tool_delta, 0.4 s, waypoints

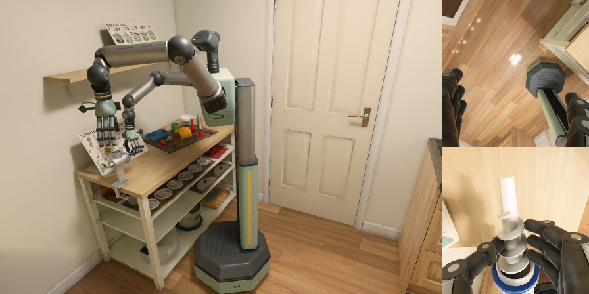R -589 725 1537, -7 99 -15, 88 -1 -48, 28, tips 0 -23 145, 23 20 146, 0 23 147, -23 21 146. L -449 397 1010, 0 100 0, -9 0 100, 126, tips 0 76 145, 23 -74 147, 0 -74 147, -23 -74 147. Base. Camera 886, -2 42 91, 100 5 0

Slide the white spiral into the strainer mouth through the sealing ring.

R499500500500500500508t500495500i500506500m500506500r500507500 L500500500 B500500500
